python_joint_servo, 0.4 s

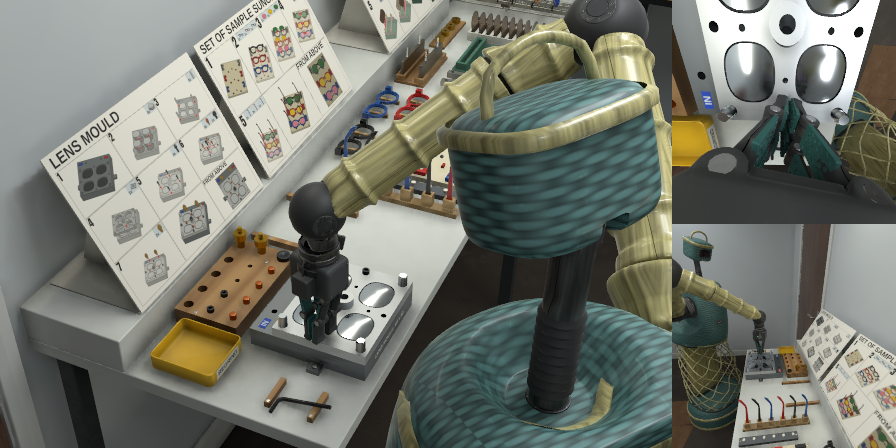R joints 124 25 51 119 -72 -57 146, 618 -28 78, 0 0 -100, -93 -38 0, 3. Torso joints 586. Base. Camera -404 477 1115, 72 -37 -59, -47 -88 -1
arm.servo_j([2.166, 0.445, 0.885, 2.085, -1.252, -0.998, 2.546])
arm.gripper.move(0.003)
torso.move(0.586)
base.move(0.000, 0.000, 0.000)

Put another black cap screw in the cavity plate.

arm.servo_j([2.167, 0.440, 0.878, 2.084, -1.250, -0.990, 2.578])
arm.gripper.move(0.017)
